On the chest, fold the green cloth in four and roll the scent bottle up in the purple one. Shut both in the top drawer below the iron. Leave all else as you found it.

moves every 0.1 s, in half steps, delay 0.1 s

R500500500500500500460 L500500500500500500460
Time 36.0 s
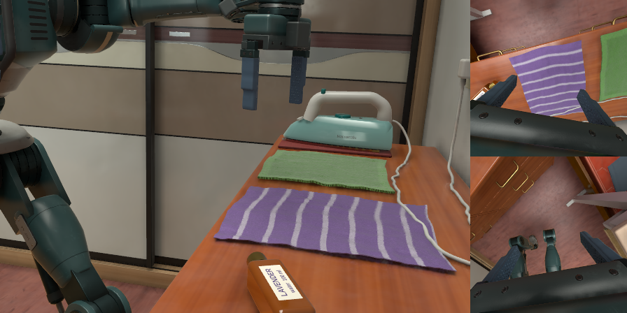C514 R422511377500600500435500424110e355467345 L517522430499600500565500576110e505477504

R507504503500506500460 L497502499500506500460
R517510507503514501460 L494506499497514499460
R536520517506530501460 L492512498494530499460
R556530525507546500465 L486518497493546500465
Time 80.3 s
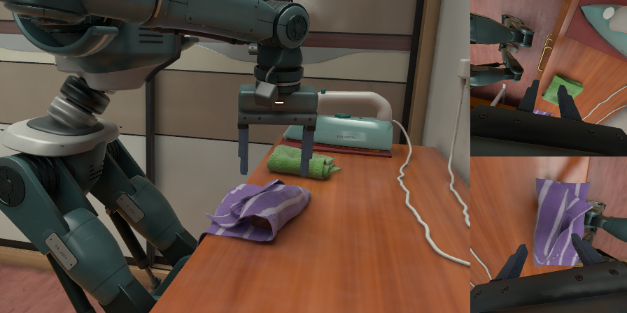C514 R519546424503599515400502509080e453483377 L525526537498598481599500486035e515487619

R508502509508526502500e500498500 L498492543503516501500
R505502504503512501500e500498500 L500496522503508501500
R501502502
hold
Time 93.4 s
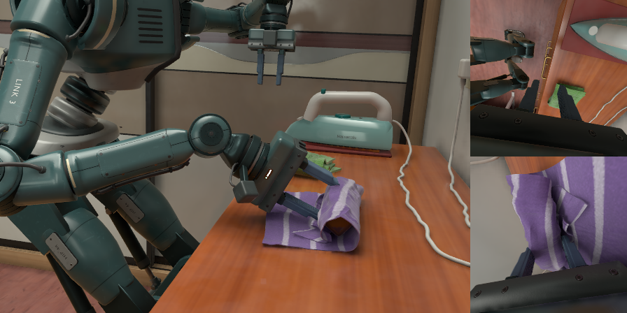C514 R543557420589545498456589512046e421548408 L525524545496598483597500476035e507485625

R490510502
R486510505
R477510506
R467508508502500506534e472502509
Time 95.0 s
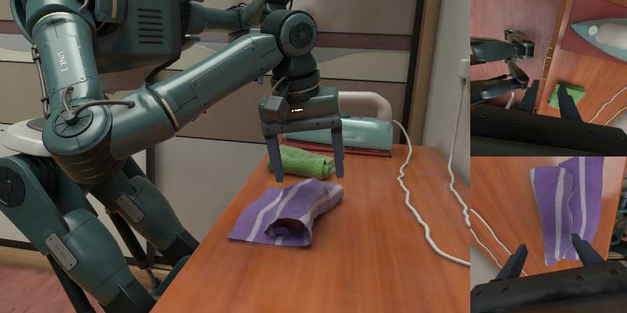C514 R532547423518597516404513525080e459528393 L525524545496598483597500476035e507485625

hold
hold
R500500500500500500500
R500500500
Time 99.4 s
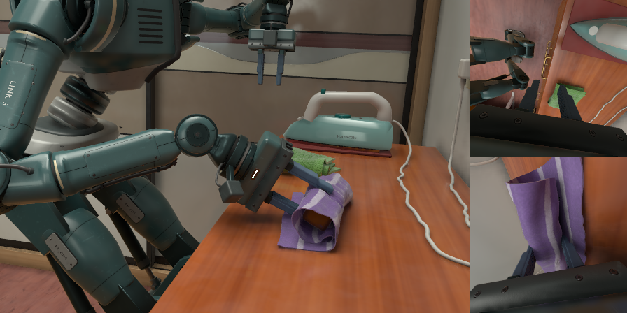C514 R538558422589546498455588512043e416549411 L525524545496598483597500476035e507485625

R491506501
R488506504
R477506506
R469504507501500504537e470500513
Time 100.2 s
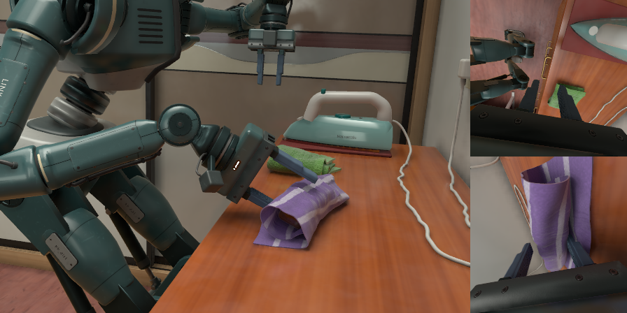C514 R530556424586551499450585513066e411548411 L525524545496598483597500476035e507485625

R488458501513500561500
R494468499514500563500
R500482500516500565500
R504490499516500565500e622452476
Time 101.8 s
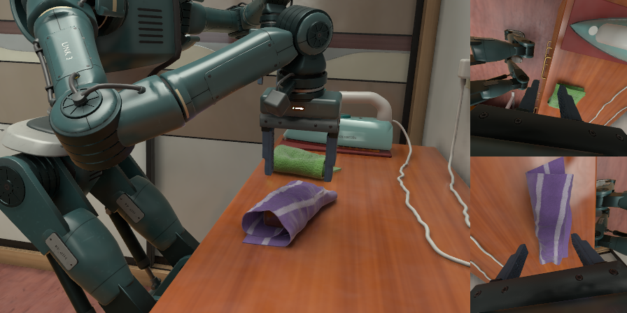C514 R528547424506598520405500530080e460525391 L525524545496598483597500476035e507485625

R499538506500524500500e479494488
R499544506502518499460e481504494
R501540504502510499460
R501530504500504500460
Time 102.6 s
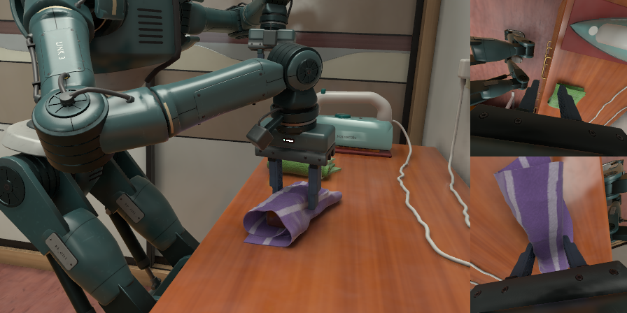C514 R528559427510598519412500547044e455525390 L525524545496598483597500476035e507485625

R502502499500500500490
R500502500500500500490
R500502500499500498500
R502502499498498497500
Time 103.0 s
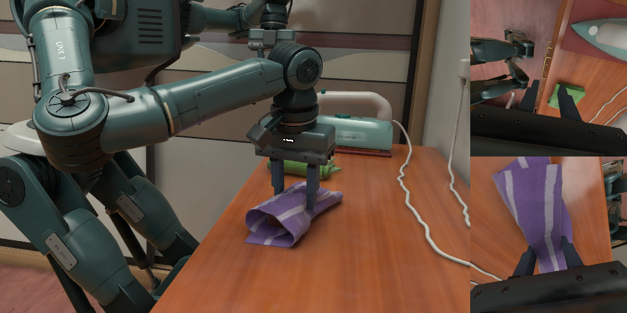C514 R528559427510598519412500547042e455525390 L525524545496598483597500476035e507485625

R504500499495496489500
R506498498490492478500
R509496499486488466500
R510494498483486458500
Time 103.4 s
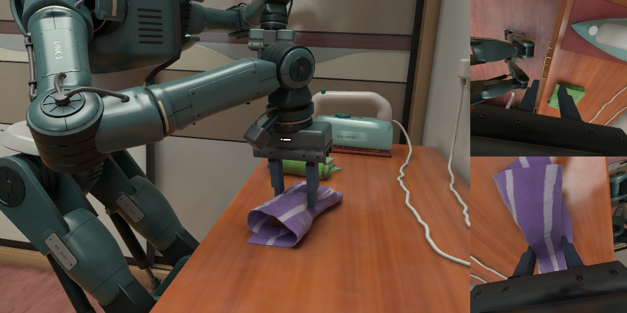C514 R529559426517597515411509544042e453525389 L525524545496598483597500476035e507485625

R512494496483486454500
R510494498481486452500
R510494498483486451500
R509496499486486451500
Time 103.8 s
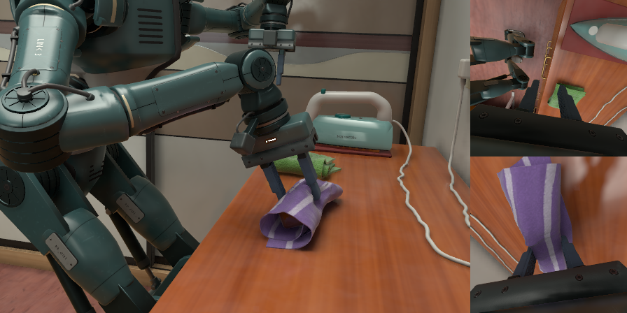C514 R531558426546589505415542532042e442524386 L525524545496598483597500476035e507485625

R509498499486488451500
R509500499487492453500
R507500500491496462500
R510498510493496473500e460548530
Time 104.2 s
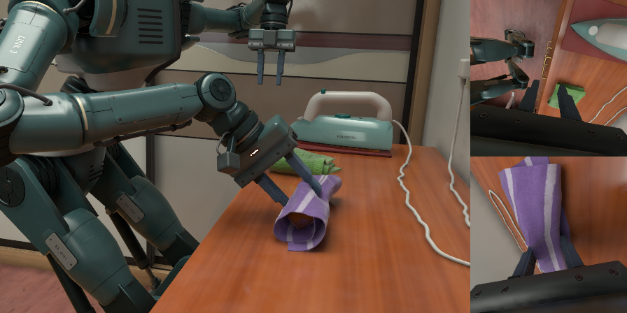C514 R532557425573568501433572519042e429524384 L525524545496598483597500476035e507485625

R510498508494496477500e448604582
R507498500495500479500e437636631
R501500487495502479500e442616645
R500500490495502482500e457584632
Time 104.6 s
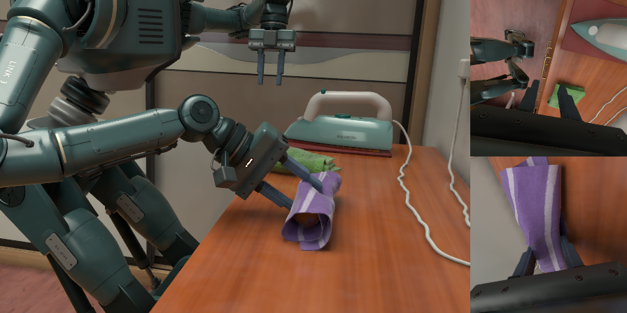C514 R534557426584555500446583514042e419541399 L525524545496598483597500476035e507485625

R500500493495502486500e474548593
R501500497497502492500
hold
hold
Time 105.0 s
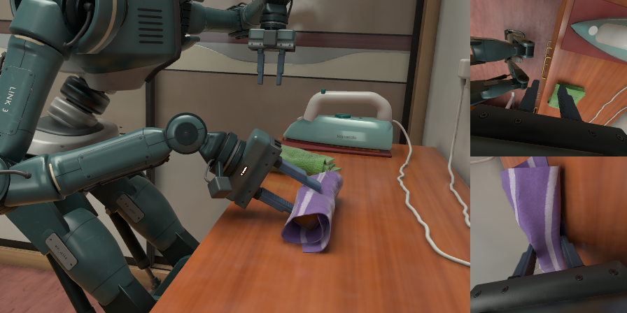C514 R534558425589546498454588512042e413553420 L525524545496598483597500476035e507485625

hold
R500500500500500500510
R498500501500500500505
R496506501
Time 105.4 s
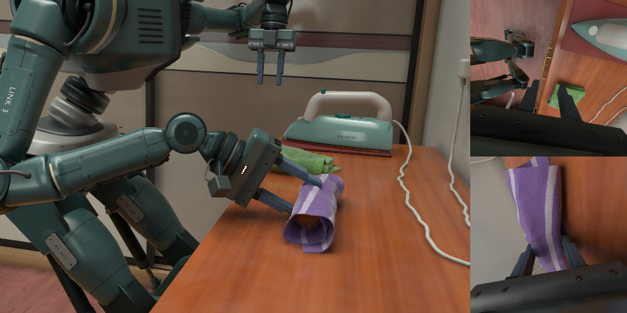C514 R534557425589545498455589512051e413553420 L525524545496598483597500476035e507485625

R492510503
R490506502
R486506505
R477506506
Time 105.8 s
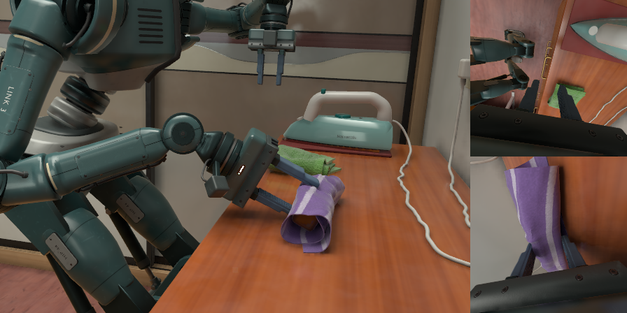C514 R533557425589545498455589512047e412553420 L525524545496598483597500476035e507485625

R469506507502500503533
R462498509504500512500
R462486509506500523500
R470476509511500541500e550496463
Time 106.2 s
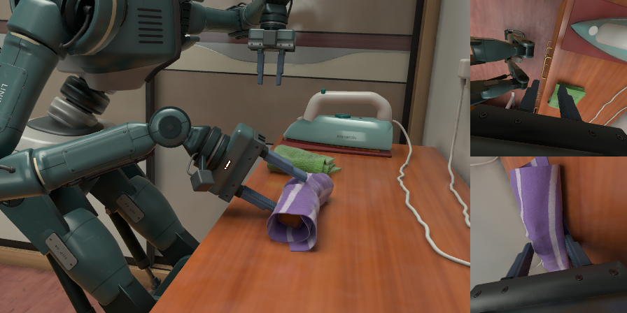C514 R526556427587549498452587513062e407552420 L525524545496598483597500476035e507485625

R480462506515500553500e604496447
R488458504515500560500e640488442
R494470502516500565500e648468436
R500484500516498565500e639442430
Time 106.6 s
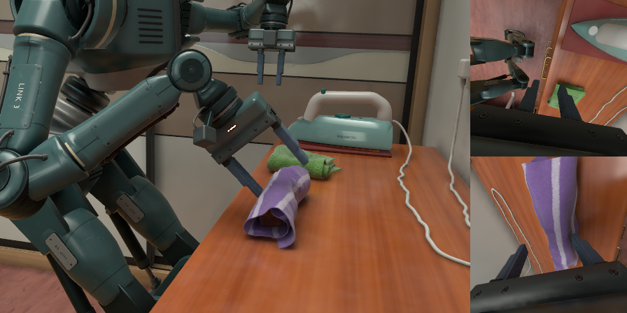C514 R522549428563577505424561521080e424550410 L525524545496598483597500476035e507485625

R505492497516498565500e619426432
R505496497514500563500e600422448
R505494497513500557500e583426462
R503494498510500542500e558442475
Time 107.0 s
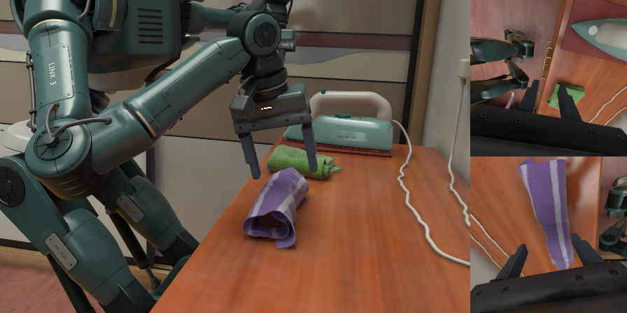C514 R523547428522596515405518525080e450537397 L525524545496598483597500476035e507485625

R503496498507500527500e536460485
R503498501505500514500
hold
R500500500
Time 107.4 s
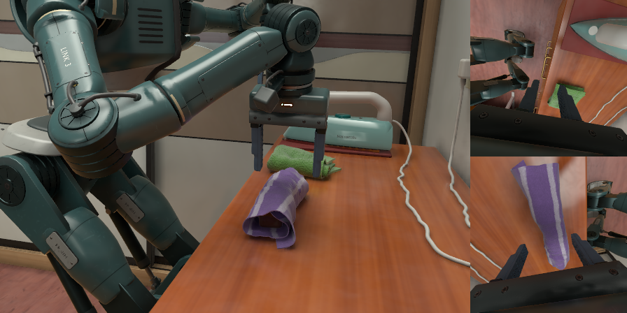C514 R524546428505598520403499526080e459528393 L525524545496598483597500476035e507485625

hold
B499499500
B494497501
B484492502
B472486503
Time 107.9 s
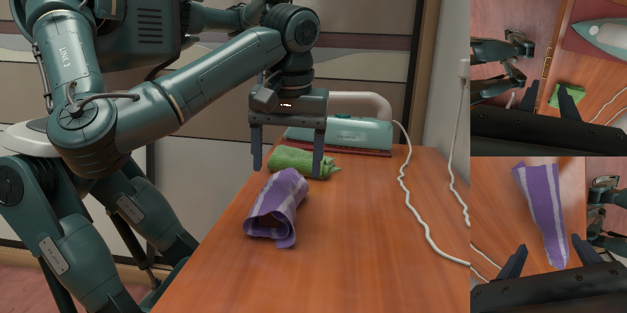C514 R523546427505598520403500525080e458528393 L524524545496598483597500476035e506485625

B460480504
B452476504
B446473505
B443472506
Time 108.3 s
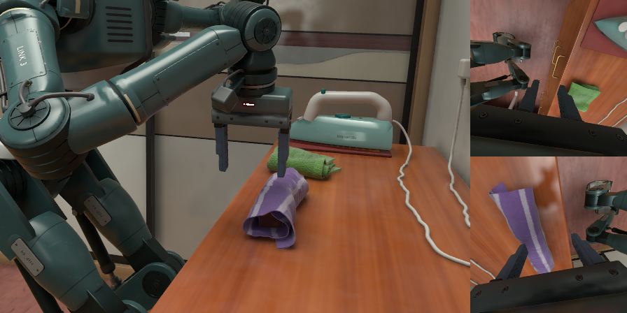C514 R507546425505598520403500524080e442528390 L507524543496598483597500477035e488485623

B442471506
B443472506
B449474505
B456478505
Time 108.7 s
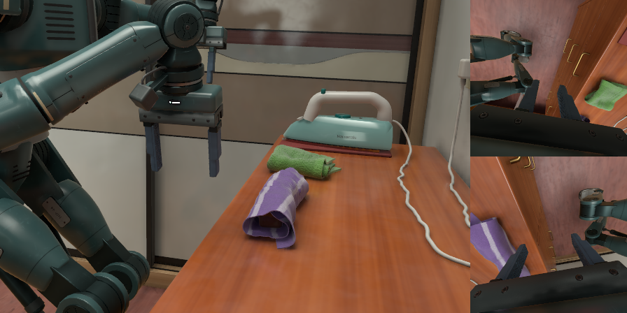C514 R482546422505598520403500523080e418528386 L479524539496598483598500479035e459485619

B465482504
B476488503
B487494501
hold
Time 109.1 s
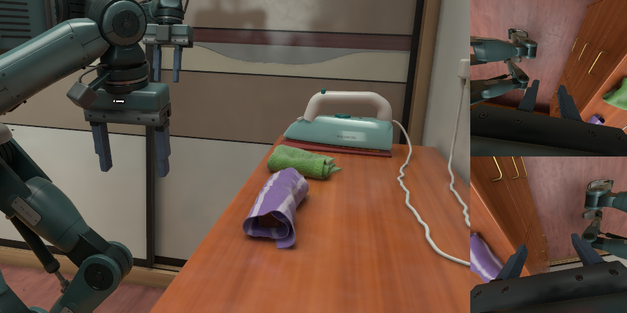C514 R466546419505598520402500522080e402528382 L462524536497598483598500480035e441485616

hold
hold
hold
hold
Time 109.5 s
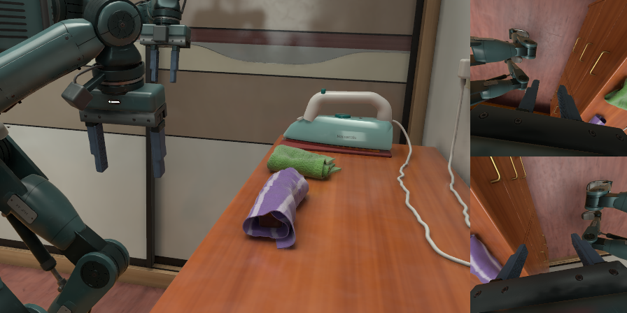C514 R465546419504598520402500522080e401528382 L461524536496598483598500480035e440485616

L509512499499500496500
L520526498500500490500
L538546495501500480500
L553562492501498473500
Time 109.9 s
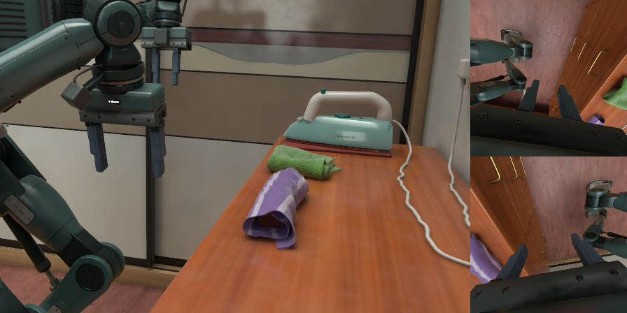C514 R465546419504598520402500522080e401528382 L463527536500599483598497480035e440486616

L560572492500498468500
L565576492499500467500
L568578492499500467500
L566576493501498466500
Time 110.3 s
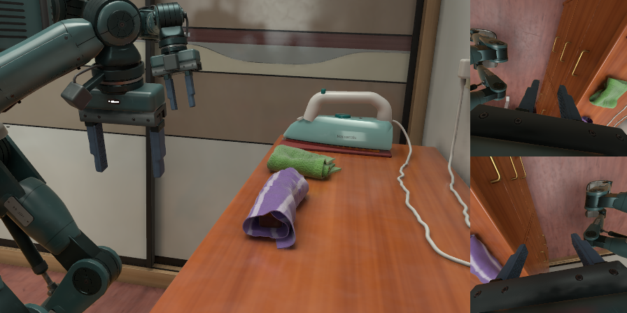C514 R465546419504598520402500522080e401528382 L475542534521596483595476481035e440490615

L566578493499498464500
L568578492499498464500
L568576492499498467500
L565574492499498467500
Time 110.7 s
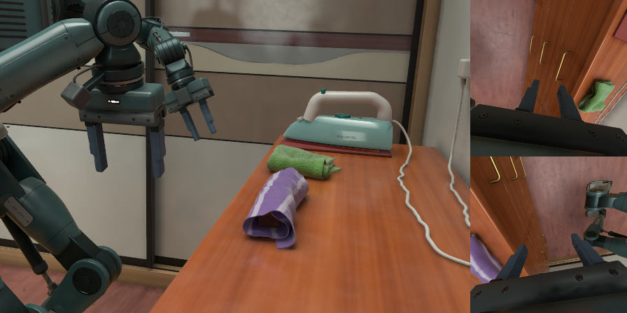C514 R465546419504598520402500522080e401528382 L489558532544588483587453482035e442498613

L563572493499498467500e518542473
L559566493500500468500
L545550495500500476500
L528534498499498484500
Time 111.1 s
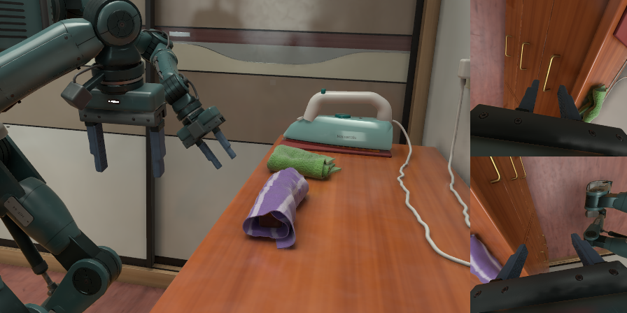C514 R465546419504598520402500522080e401528382 L502574531563576483574435482035e445506608

L514516500
L504506499501500497500
hold
hold
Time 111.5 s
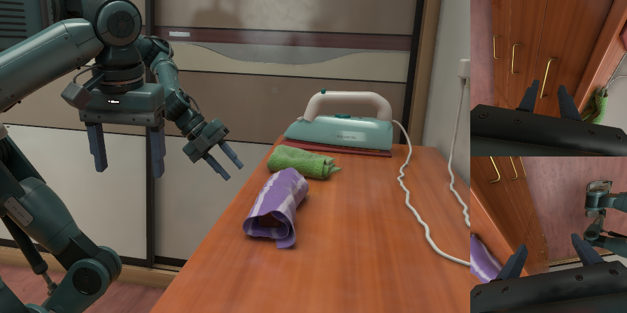C514 R465546419504598520402500522080e401528382 L506578530568571483569429483035e446510606

hold
hold
L503498501
hold
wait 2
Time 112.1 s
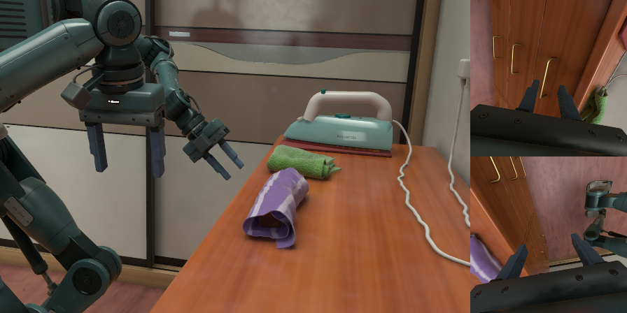C514 R465546419504598520402500522080e401528382 L506578530569571483569429483035e446510606

L508508497
L515520494
L525534490
L535544488
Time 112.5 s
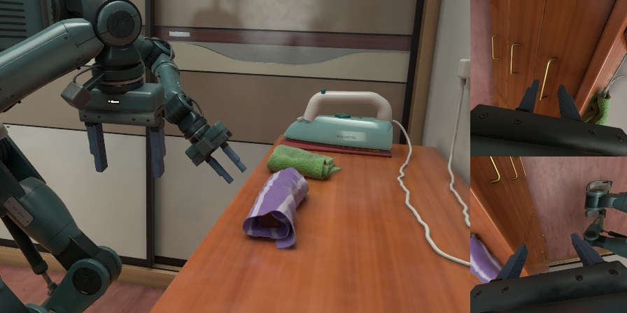C514 R465546419504598520402500522080e401528382 L508581529569571483569429483035e447511605

L539550485
L537548487
L532540490
L529530492500500500465
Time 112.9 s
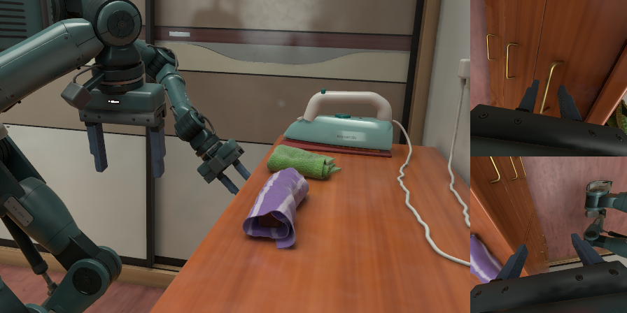C514 R465546419504598520402500522080e401528382 L516591526569571483569429483035e450517598

L520520498
L513512501
L507506503
hold
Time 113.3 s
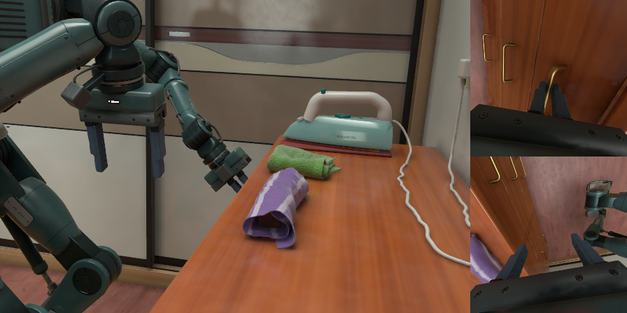C514 R465546419504598520402500522080e401528382 L519595526568571483569429483010e452519595

hold
L501500502
L494500502
L483500504
L461500507
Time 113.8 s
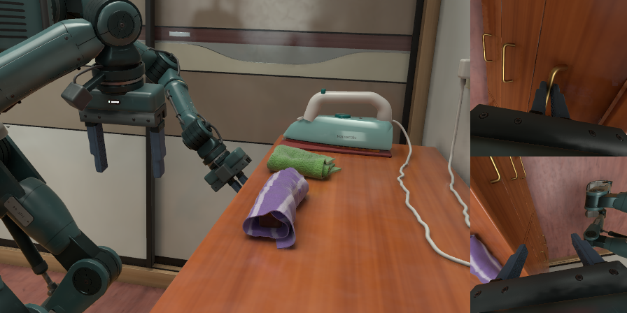C514 R465546419504598520402500522080e401528382 L519595526569571483569429483010e452520595

L438500512
L420500514
L412500517e470492533
L405500517e468490534
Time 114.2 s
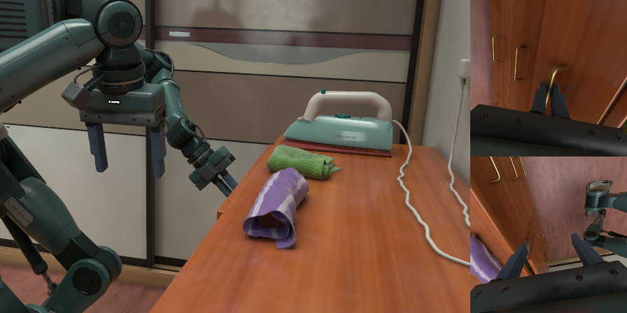C514 R465546419504598520402500522080e401528382 L508595529569570483568429483010e447520599

L403500518e467492533
L402500519
L403500518
L406500519
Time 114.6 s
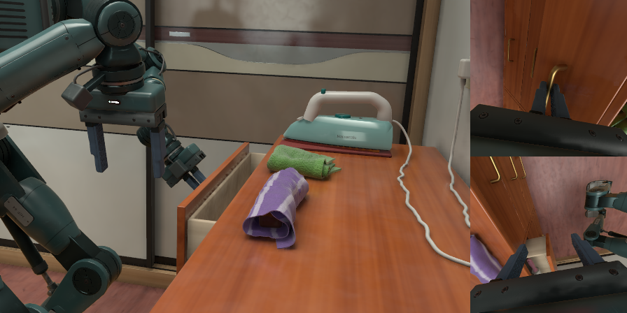C514 R465546419504598521402500522080e401528382 L489595533569570483568429483010e440518606

L403500518
L402500519
L402500519
L406500519
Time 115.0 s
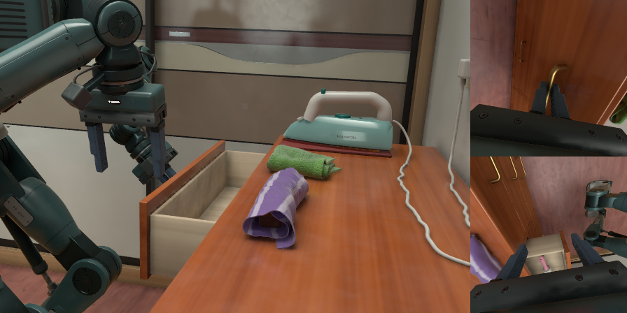C514 R465546419504598521402500522080e401528382 L471595537570570483568428483010e433518611

L410502518e476496514
L424502516e482496510
L439502513
L459502507
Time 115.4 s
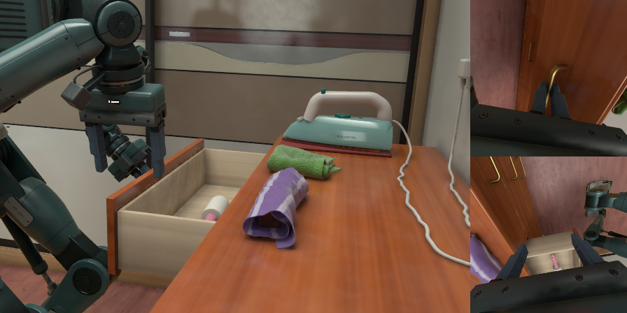C514 R465546419504598521402500522080e401528382 L456595541570570483568428483010e428517614

L473502504
L482502503
hold
hold
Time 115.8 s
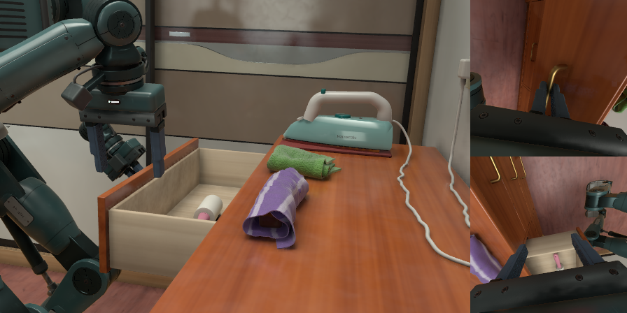C514 R465546419504598520402500522080e401528382 L453595542570570483568428483010e426517615

hold
L500500500500500500500
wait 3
L498500501500500500525
L494500502499500503500
L491500501
hold
hold
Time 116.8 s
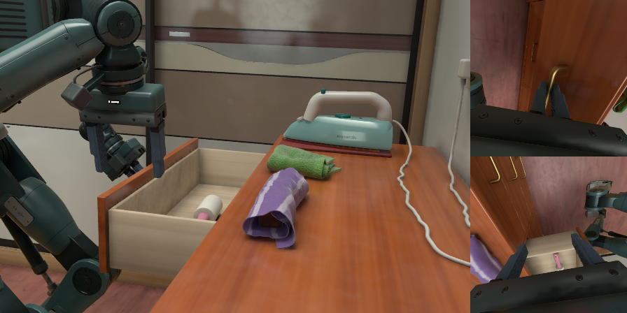C514 R465546419504598520402500522080e401528382 L452595542569570483568429483015e426517615

hold
hold
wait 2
L501500502
L499498503
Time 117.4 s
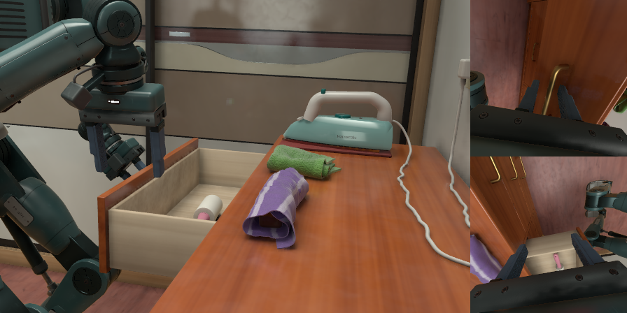C514 R465546419504598520402500522080e401528382 L451595542569571483568429483035e426517615

L499496503
L496494505497504502500
L490486510491510504500
L484478511485516510500
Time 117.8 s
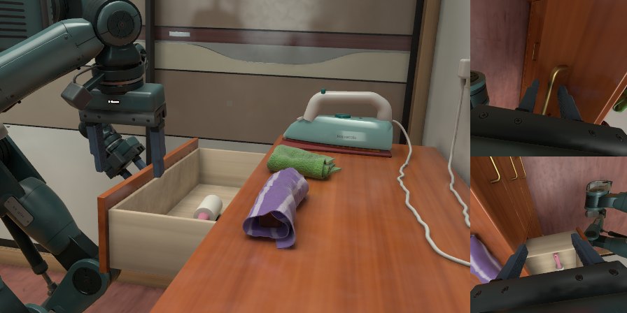C514 R465546419504598520402500522080e401528382 L451594543568571480569429483035e426515616

Re499494496 L479472512480522521500
R503500501 L481474511479522529500
R508500502e505488494 L486478507485518535500
R514500503e507488495 L490482502492514537500
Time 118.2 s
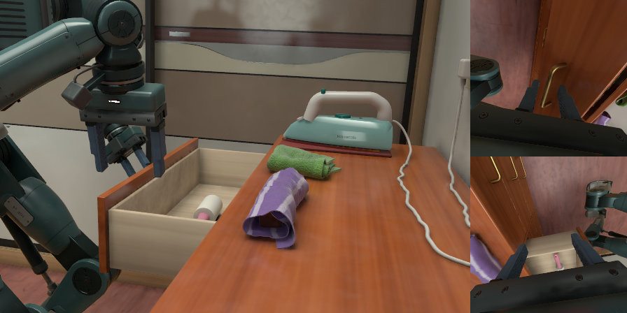C514 R465546419504598520402500522080e401527382 L447589546552577462577439482035e422498623

R516500501501500497500e508488497 L496484501496510537500
R519500504e512490499 L497484499498506533500
R522500504501500497500e514490500 L499482498502504530500
R525500505e516488501 L497482499503504529500
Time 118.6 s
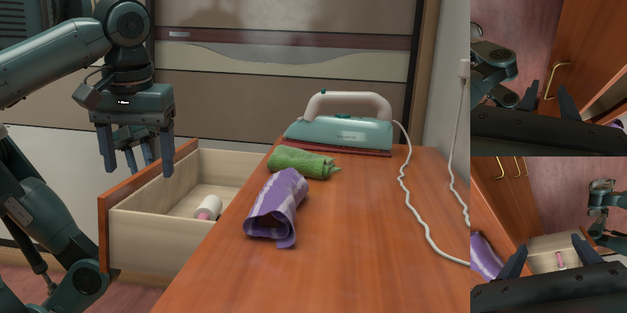C514 R469546420506598521402501522080e403525381 L446585546529586458589460478035e419488625

R525500505501500497500e516488501 L498484501505504528500
R529500504e518486502 L501480502509506530500
R535500505499500496500e521484502 L501470502513508537500
R541500506e522482504 L501462502516510540500
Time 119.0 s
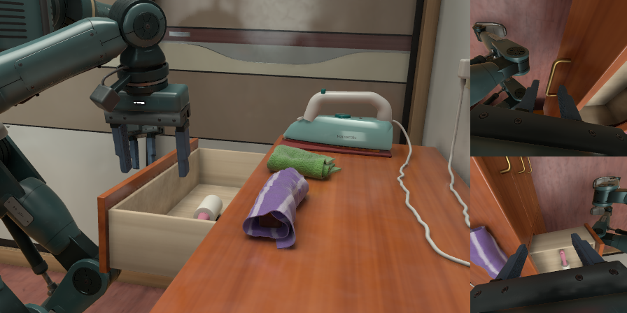C514 R475546420507598521402503522080e406522381 L447580546508592462594481473035e419487625

R546500507499500496500e527486511 L509452506522520538500
R555498508501500494500 L522438511528532537530
R557500509500500493500 L537432515527542525500
R560500509500500493500 L549438517524550513500
